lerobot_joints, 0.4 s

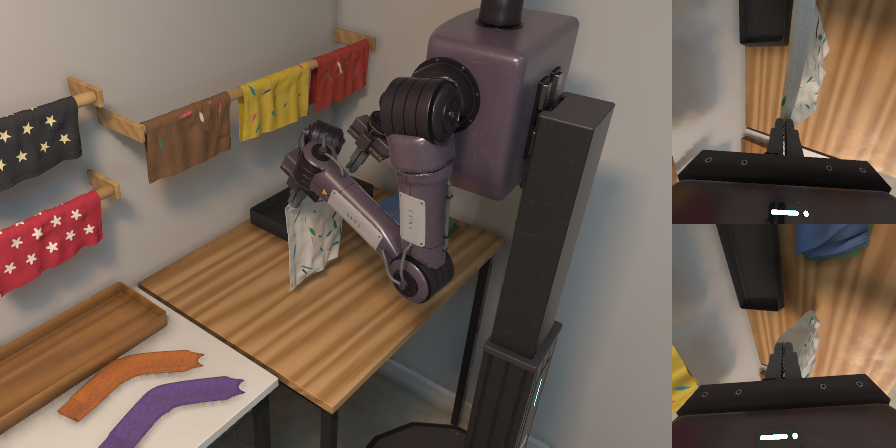R joints -17 11 -23 133 24 -85 92, 409 -126 1094, 46 13 -88, -89 5 -45, 2. L joints -10 -2 -9 126 -56 -90 -30, 421 90 1095, 44 -12 -89, -89 5 -45, 2. Torso joints 944. Base. Camera -330 1049 1822, 47 -70 -54, -82 -57 3
{"right_j1.pos": -17.0, "right_j2.pos": 10.6, "right_j3.pos": -23.2, "right_j4.pos": 133.1, "right_j5.pos": 24.4, "right_j6.pos": -84.9, "right_j7.pos": 92.3, "right_grip.pos": 2, "left_j1.pos": -9.5, "left_j2.pos": -1.5, "left_j3.pos": -9.2, "left_j4.pos": 126.5, "left_j5.pos": -56.1, "left_j6.pos": -90.1, "left_j7.pos": -30.2, "left_grip.pos": 2, "t1.pos": 943.7, "forward.pos": 0.0, "left.pos": 0.0, "turn_left.pos": 0.0}

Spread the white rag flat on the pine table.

{"right_j1.pos": -19.6, "right_j2.pos": 6.5, "right_j3.pos": -21.2, "right_j4.pos": 129.0, "right_j5.pos": 23.7, "right_j6.pos": -81.9, "right_j7.pos": 89.0, "right_grip.pos": 0, "left_j1.pos": -9.3, "left_j2.pos": 4.5, "left_j3.pos": -11.8, "left_j4.pos": 122.5, "left_j5.pos": -54.8, "left_j6.pos": -85.7, "left_j7.pos": -25.7, "left_grip.pos": 0, "t1.pos": 943.7, "forward.pos": 0.1, "left.pos": 0.1, "turn_left.pos": 0.0}
